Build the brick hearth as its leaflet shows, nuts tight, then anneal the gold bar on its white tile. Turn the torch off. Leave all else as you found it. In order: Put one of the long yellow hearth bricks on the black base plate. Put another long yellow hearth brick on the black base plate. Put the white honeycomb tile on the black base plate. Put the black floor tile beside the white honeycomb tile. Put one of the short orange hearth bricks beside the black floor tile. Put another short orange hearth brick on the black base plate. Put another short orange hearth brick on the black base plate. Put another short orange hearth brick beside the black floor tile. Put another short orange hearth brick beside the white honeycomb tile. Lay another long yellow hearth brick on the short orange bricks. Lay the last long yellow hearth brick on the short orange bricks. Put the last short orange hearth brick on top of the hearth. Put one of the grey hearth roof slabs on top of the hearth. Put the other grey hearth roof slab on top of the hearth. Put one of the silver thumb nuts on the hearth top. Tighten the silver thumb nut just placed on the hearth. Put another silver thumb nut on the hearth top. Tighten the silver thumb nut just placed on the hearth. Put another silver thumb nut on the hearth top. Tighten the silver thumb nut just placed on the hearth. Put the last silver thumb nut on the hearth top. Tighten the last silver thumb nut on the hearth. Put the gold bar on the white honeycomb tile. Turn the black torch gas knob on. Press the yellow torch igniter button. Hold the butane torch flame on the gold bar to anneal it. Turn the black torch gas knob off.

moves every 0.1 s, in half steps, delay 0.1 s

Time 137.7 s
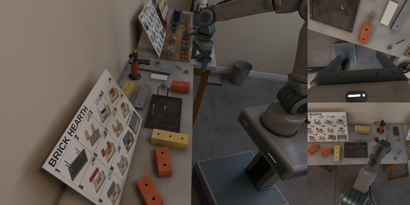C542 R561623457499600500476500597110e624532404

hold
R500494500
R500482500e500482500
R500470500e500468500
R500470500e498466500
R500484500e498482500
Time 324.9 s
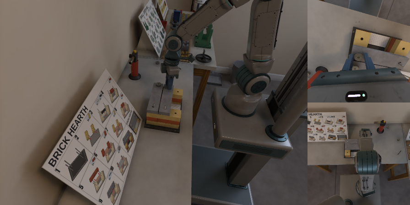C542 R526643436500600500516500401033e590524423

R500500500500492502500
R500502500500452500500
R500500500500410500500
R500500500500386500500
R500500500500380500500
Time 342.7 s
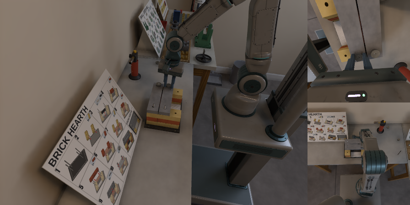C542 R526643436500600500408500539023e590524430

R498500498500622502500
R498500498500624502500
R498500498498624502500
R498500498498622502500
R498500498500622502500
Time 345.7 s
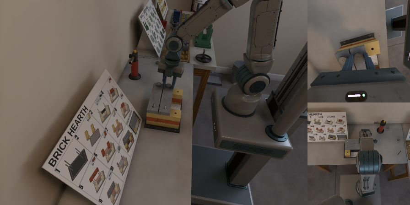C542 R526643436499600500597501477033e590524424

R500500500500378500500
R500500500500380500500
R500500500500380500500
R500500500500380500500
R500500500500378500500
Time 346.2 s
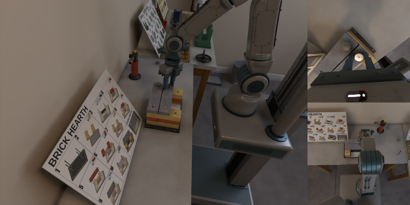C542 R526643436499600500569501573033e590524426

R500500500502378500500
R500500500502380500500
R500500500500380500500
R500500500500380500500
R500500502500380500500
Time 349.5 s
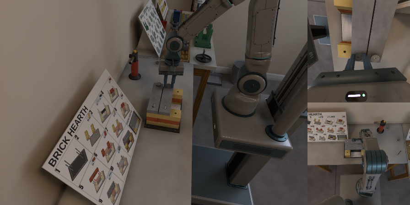C542 R526644437500600500400500509023e590524430

R497500496500622502500
R497500496498622502500
R498500498498622502500
R498500498500622502500
R498500498500622500500
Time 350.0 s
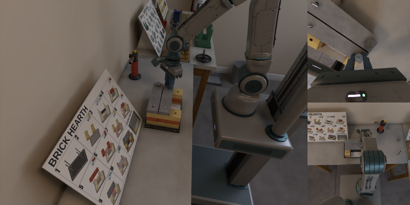C542 R526644437500600500448500586023e590524428

R498500498500622502500
R498500498500622502500
R498500498500622502500
R498500498500620500500
R498500498500608500500
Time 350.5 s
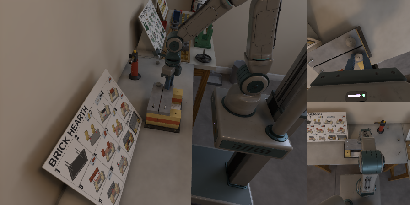C542 R526644436500600500548500588023e590524426

R498500500500590502500
R498500500500556502500
hold
hold
hold
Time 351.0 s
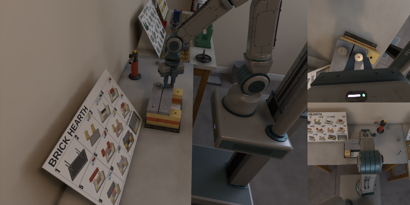C542 R526644436500600500595500533023e590524425

R498498500500532500500
R498498500500566500500
R498498500500586502500
R498498500500582502500
R498498500500554502500
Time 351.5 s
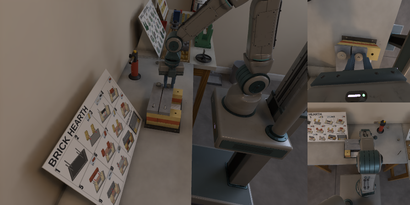C542 R526644436500600500600500497023e589524424

hold
hold
R498498500500502500500
hold
hold
R498498500500534500500
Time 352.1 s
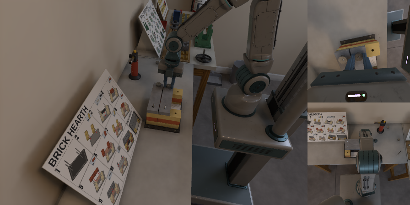C542 R526644436500600500596500473023e589524424

R498498500500568502500
R500498500500586502500
R500498500498588502500
R500498500498590500500
R500498500500590500500
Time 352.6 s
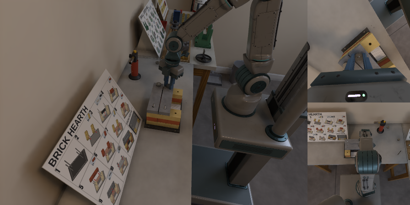C542 R526644436499600500567500425024e589524423

R500500500500590500500
R500500500500584500500
R502500500500556500500
R502500498500524500500
hold
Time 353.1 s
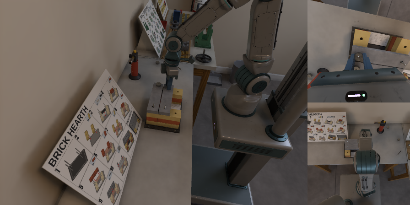C542 R526644436499600500510500401024e589524422

hold
R502500498500498498513
hold
hold
hold
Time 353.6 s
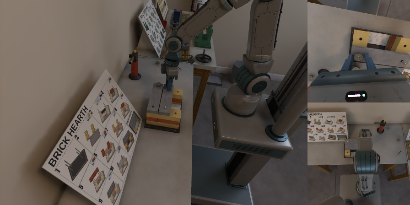C542 R526644436500600500509500400037e589524422

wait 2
R499482504
R498464513500498500500
R497458537500494500500
R495466560500484500500
R492482567500462500500
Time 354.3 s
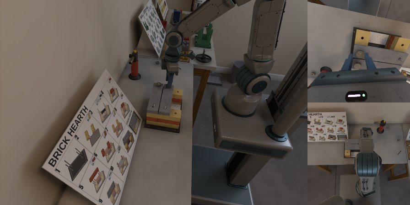C542 R526638439499600500511500401037e592523423

R493498562500438500500
R493514570500424500500
R489522587500422500503
R488528602500422500500
R489528608500420500500
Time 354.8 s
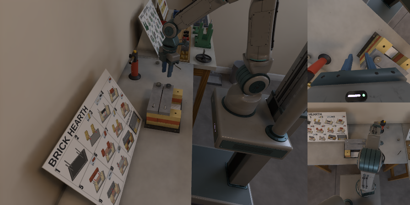C542 R524638457500600500558500418040e586525427

R489528608502420500500
R487530610502420502500
R487530608500422502500
R487530610500422500503
R487528608500422500500
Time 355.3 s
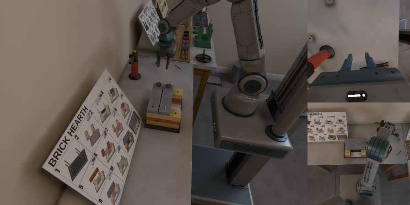C542 R520646484500600500596500473040e574532440

R487530608500420500500
R489530608500420500500
R489528606502422502500
R490524589500422502500
R493520572500424500500
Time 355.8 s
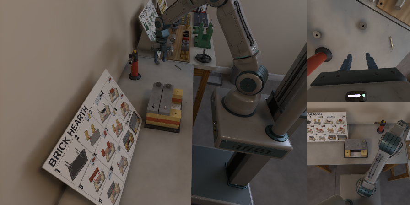C542 R517653512500600500592500540043e567543460

R493520564500436500500
R493522562500454502500
R494526554500474502500
R495526540
R496516521
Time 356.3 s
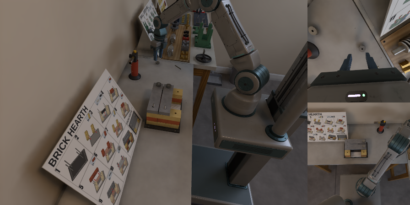C542 R515658527499600499564501577043e566552474

R499506508502502500500
hold
R500500498
hold
R502504500
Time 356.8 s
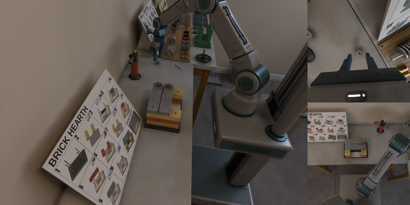C542 R515661531499600500563501578043e565554476

R504516499
R504526501
R502530502
R502528502
R502526500
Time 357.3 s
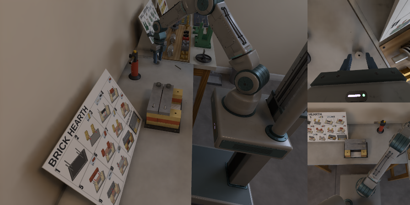C542 R515666531499600500563501578043e564556477

R500518500
R500510500
hold
hold
R500498500500500500460
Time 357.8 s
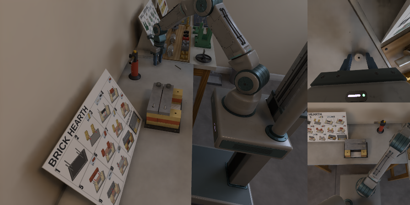C542 R516669531499600500563501578043e563558478

R500498500500500500460
R500498500500500500466
R500500500
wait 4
R500486488
R497472474500498500500
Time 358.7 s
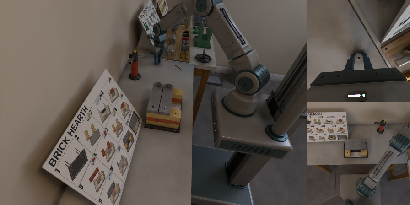C542 R516669531499600500563501578025e563558478

R496462454500488500500
R497466440500472500500
R497472438500450498500
R497476442500432498500
R495474430498422498500
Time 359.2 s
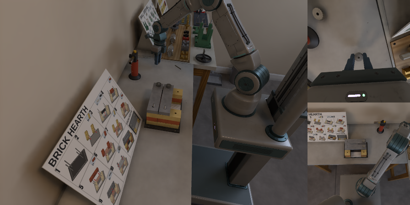C542 R515661519500600500542500591025e566550471

R496470411498420500500
R494464397500420500500
R493464396500420498500
R493464396500422498500
R493464396498422498500e530468466
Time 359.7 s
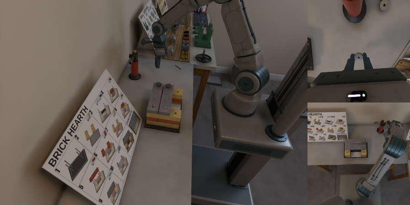C542 R513653496500600500473500596025e573540463

R493464396498422500500
R494464397498420500500
R493464396500420500500
R493464396500422498500
R493464396500422498500
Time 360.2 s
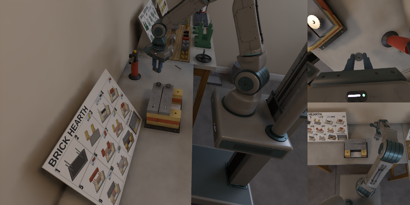C542 R512644469500600501418500557025e580533453

R493464396498422498500
R493464396498420500500
R493466396498420500500
R491466396498422500500
R491464396500422500500
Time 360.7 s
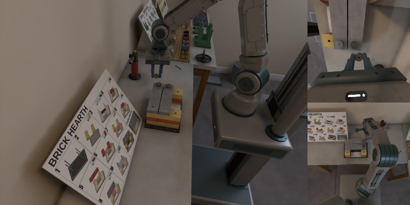C542 R511635443500600500400500491025e584528444

R491464396500422500500
R494464397500420498500
R493468406498420498500
R493474416498422500500
R496484434498424500500e485506509
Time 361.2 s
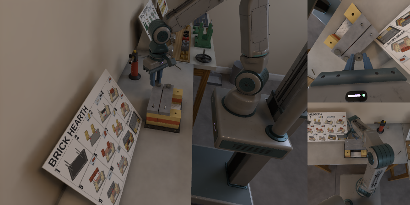C542 R509627420500600501424500435025e585527439

R496498444498430498500e478510514
R494526444500454498500e463516511
R495552440500480500500
R498560454
R500550480
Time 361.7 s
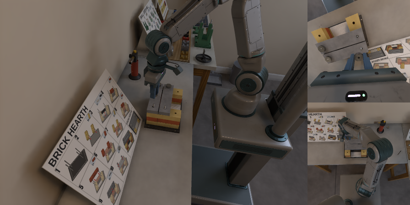C542 R508632402500600500463500407025e577530440

R502530498
hold
hold
hold
R500506498
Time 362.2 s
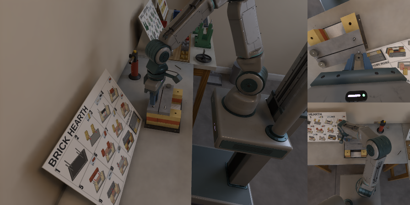C542 R508637401500600500462500407025e573532440

R500512498498500500500
R500516498
R500514500
R500514500
R500514500
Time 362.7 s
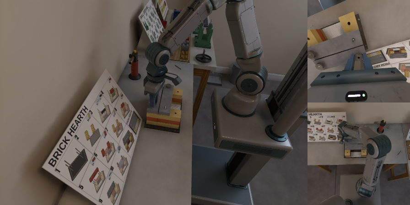C542 R508640401500600499462499407025e571533441

R500516502
R502514502
R502508500
hold
hold
R500500500
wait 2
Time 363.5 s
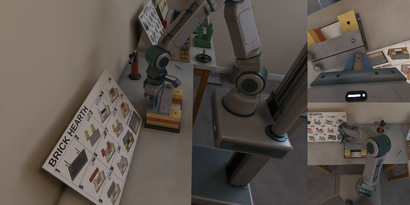C542 R508643401500600499462499407025e570534441

hold
R500502500500546500500
R500504500500594500500
R502504500500620500500
R502504500500622500500
R500504500500622500500
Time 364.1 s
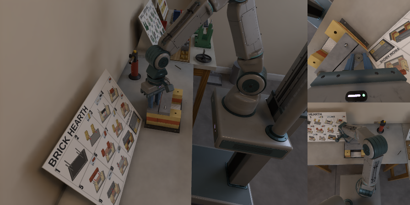C542 R508643401499600499416499446025e571532436

R500504500500622500500
R500504500500620500500
R500504500500622500500
R500502500500622500500
R500502500500622500500
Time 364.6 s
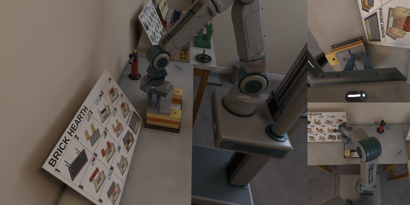C542 R508643401499600499411500546025e573531429

R500502500500620500500
R500502500500620500500
R500502500500622500500
R500502500500622500500
R500502500500622500500
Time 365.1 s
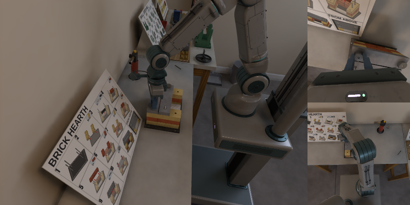C542 R508643401500600499495501600025e575530422

R500502500500622500500
R500502500498620500500
R500502500500620500500
R500502500500620500500
R500500500500622500500
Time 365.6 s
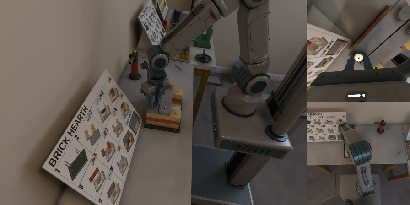C542 R508643401500600499584501555025e576529417

R500500500500622500500
R500500500500620500500
R500500500500620500500
R500500500500620500500
R500500500500622500500
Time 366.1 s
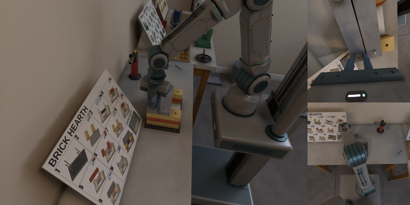C542 R508643401500600499589500455025e577529412

R502500500500614498510
R502500500500574500508
R500500500500530500500
hold
R498500500500492500500
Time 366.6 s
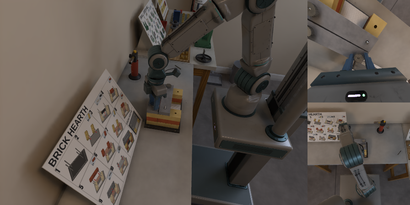C542 R508643401500600499544500410033e577530408

R500500500500454500500
R500500500500410500500
R500500500498384500500
R500500500498380500500
R500500500500380500500
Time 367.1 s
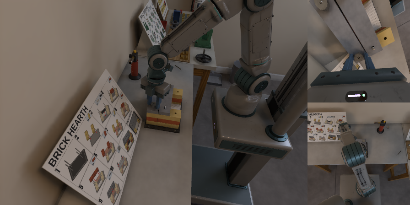C542 R508643401500600499588500452033e577530411

R500500502500380500500
R500500500500380500500
R500500500500380500500
R500500500500378500500
R500500500498378500500
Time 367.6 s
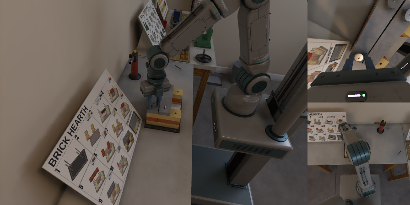C542 R508643401500600499586500551033e576529416

R500500502498380500500
R502500500500380500500
R500500500500380500500e495502527
R500500500500380500500
R498500502500380500500
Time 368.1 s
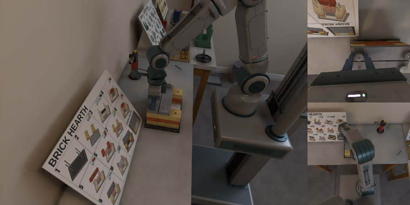C542 R508643401500600499499501600033e575530421

R500500500500378500500
R500500500500378500500
R500500502500380500500
R502502500500380500500
R502502500500380500500
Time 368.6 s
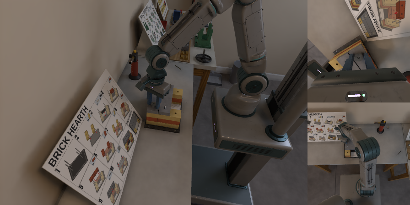C542 R508643401500600499413500549033e573530427

R500502500500380500500
R500500502500380500500
R500500500498380500500
R500500500498380500500e489510541
R500500500500378500500
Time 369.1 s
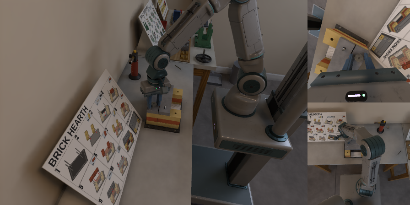C542 R508643401500600499414499449033e572532433

R500500500500386500500
R500500500500426500500
R500500500500470500500
R500500500
R500500498500500500483
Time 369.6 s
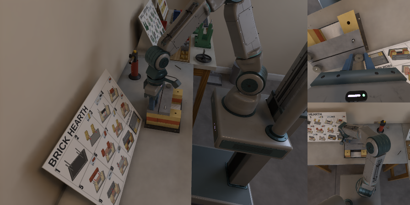C542 R508643401500600499463499407033e569534441

hold
R500502500
hold
hold
R500502500500500500490
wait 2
R500502500500548500500
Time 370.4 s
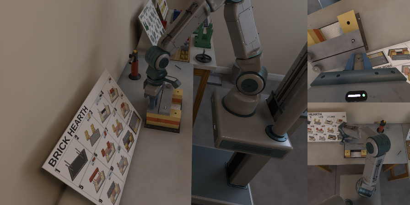C542 R508643401500600499463499407023e569534441

R500502500500594500500
R500502500500620500500
R500500500500620500500
R500500500500620500500
R500500500500620500500
